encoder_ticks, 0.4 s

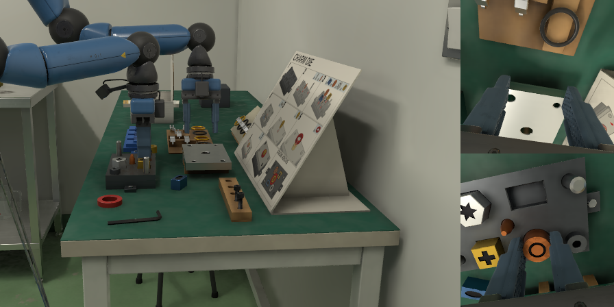R joints -29 9 88 0 -97 28, 445 -15 51, 1 0 -100, -1 100 0, 29. L joints -5 24 69 12 -92 -83, 581 124 71, 1 -20 -98, 100 2 0, 59. Torso joints 807. Base. Camera 490 -1188 361, 12 96 -26, 99 -12 2
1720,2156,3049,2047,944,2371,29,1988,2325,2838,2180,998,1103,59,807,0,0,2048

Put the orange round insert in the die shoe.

1719,2153,3043,2047,952,2372,45,1988,2325,2839,2180,997,1103,59,807,0,0,2048
